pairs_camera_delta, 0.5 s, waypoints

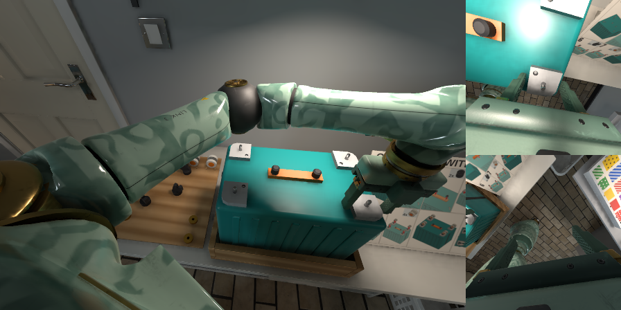R 515 127 48, 0 71 71, 79 44 -43, 110. L 279 104 390, 0 71 70, 99 9 -9, 68. Base. Head 38 45. Camera 624, 0 -71 -71

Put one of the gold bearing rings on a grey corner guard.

R: position x=+0 y=+0 z=+0 rotation rx=+0.0 ry=+0.0 rz=+0.0 | L: position x=-46 y=-41 z=-25 rotation rx=+0.1 ry=+0.4 rz=+0.4 grip=-28 | base forward=+0 left=+0 turn_left=+0.0
